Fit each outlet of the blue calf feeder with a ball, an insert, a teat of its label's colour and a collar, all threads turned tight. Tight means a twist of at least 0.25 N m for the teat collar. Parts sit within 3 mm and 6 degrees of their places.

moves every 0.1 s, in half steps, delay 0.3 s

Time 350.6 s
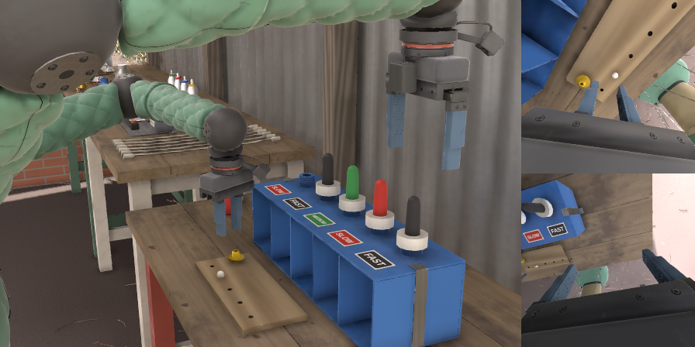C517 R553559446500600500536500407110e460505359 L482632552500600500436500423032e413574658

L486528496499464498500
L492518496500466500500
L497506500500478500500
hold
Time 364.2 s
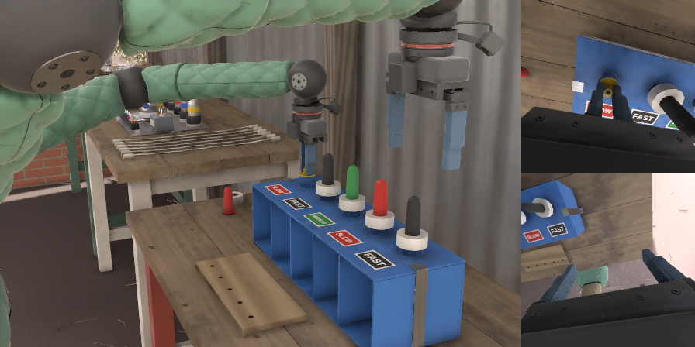C517 R553559446500600500536500407110e459505359 L528611599500600500537500407029e414566655

hold
hold
L497484500500500500515
L497468503
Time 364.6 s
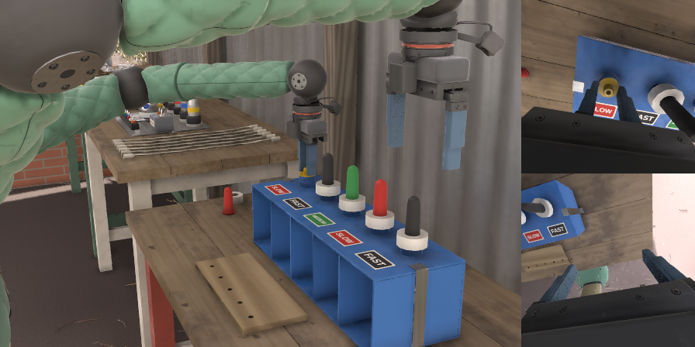C517 R553559446500600500536500407110e459505359 L527610599500600500537500407031e414566655

L489454512e497482497
L476450525
L460468543
L447494559
L436518573
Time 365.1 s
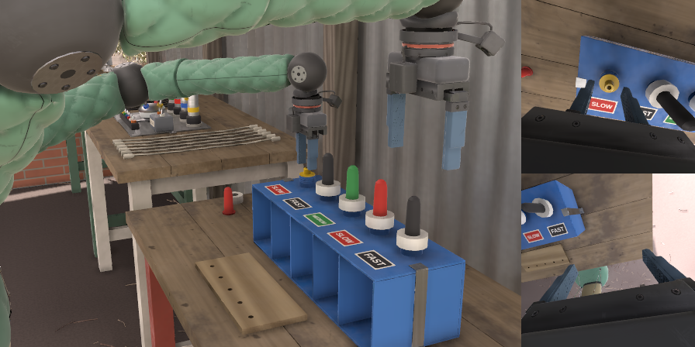C517 R553559446500600500536500407110e459505359 L526604601500600500537500407046e412562656

L431532580e432526543
L431542580e428526541
L429546578
L431548574
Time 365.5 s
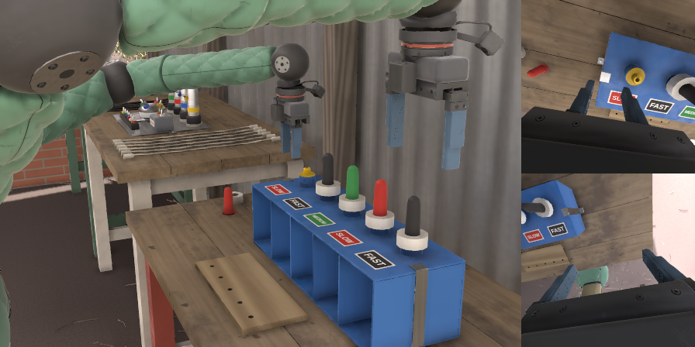C517 R553559446500600500536500407110e459505359 L515604613500600500537500407046e397565665

L431548577
L431548580e423532529
L431550580e425530525
L431548577e427528521
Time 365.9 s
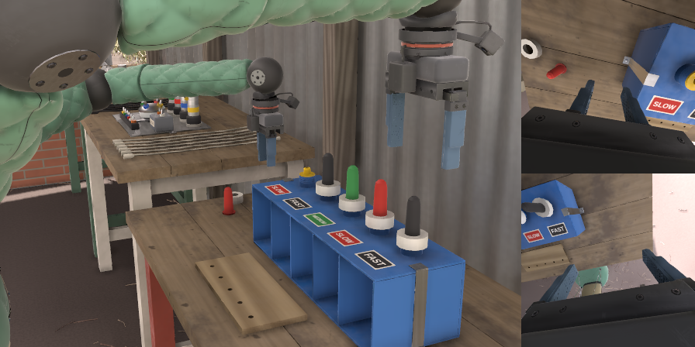C517 R553559446500600500536500407110e459505359 L501614629500600500536500407046e380572673

L434546574e431528517
L442540565e443524513
L452534552e455518508
L468528534
